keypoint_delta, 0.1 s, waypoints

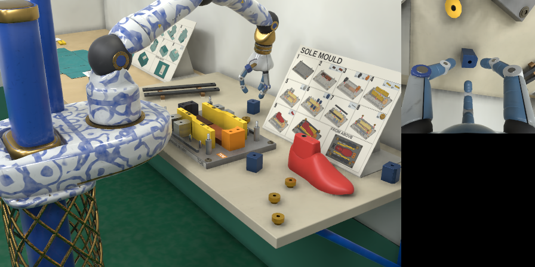R 187 580 1718, -11 98 15, -44 -18 88, 53, tips 0 -35 147, 30 17 147, -30 17 147. Base. Camera 1487, -1 40 92, 100 1 0

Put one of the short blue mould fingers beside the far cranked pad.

R501500499504500511494500495t500500500i500500500m500500500 B500500500
